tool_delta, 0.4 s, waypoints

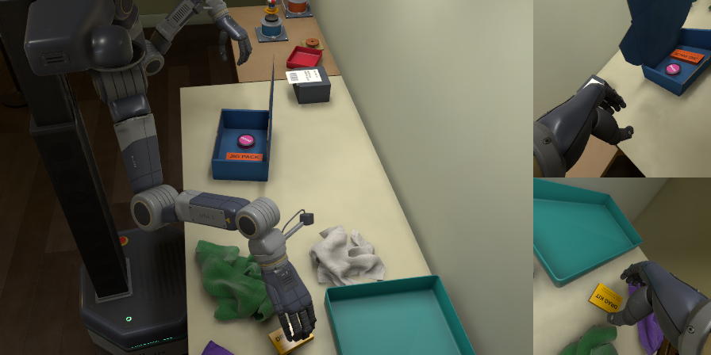R 60 944 570, 0 100 1, 55 1 -84, 74, tips 15 3 124, 21 92 126, 3 91 125, -12 92 122, -27 92 108. L -111 883 1490, -8 98 -19, -92 0 39, 40, tips 15 -20 124, 21 -74 125, 4 -75 125, -12 -75 122, -28 -77 109. Base. Camera 1034, 0 69 72, 100 0 0

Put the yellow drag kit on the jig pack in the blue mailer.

R497505577499500505501t500500500i500500500m500500500r500500500l500502500 L500500500500500500499t500500500i500500500m500500500r500500500 B500500500
